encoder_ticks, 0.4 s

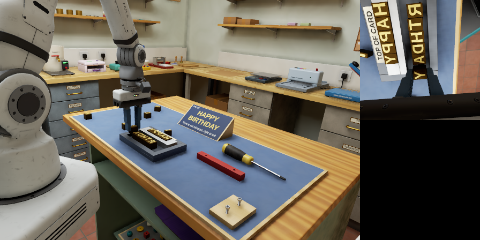R joints 6 20 132 -1 28 115, 435 -44 60, -1 -1 -100, -87 50 0, 25. Torso joints 542. Base. Camera -251 -420 360, 90 28 -33, 32 -95 5
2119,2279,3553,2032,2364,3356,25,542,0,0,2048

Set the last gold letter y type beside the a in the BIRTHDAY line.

2124,2284,3558,2031,2354,3352,19,542,0,0,2048
